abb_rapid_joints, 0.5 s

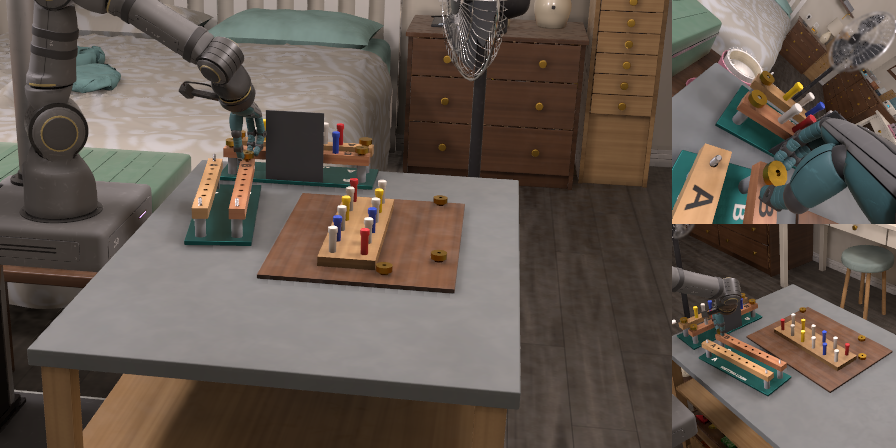R joints -28 -2 -34 120 41 60 -98, 393 71 82, -1 -1 -100, 31 95 -1, 28, tips 12 19 104, 17 59 105, 4 59 106. Torso joints 366. Base. Camera 834 -1861 662, -13 93 -34, 99 15 2
MoveAbsJ [-28.2,-2.0,-33.7,120.4,41.0,59.8,-98.1], vmax, fine, tool0;
g_MoveTo 27.8;
Set_thumb [12.1,18.8,104.4];
Set_index [17.4,59.3,105.4];
Set_middle [4.0,59.2,105.6];
Set_torso [366.4];
Set_base [0.0,0.0,0.0];

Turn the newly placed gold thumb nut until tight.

MoveAbsJ [-23.7,22.3,-28.0,92.9,32.0,98.5,-147.2], vmax, fine, tool0;
g_MoveTo 27.5;
Set_thumb [11.8,18.6,104.4];
Set_index [17.4,59.0,105.4];
Set_base [0.0,-0.1,0.0];
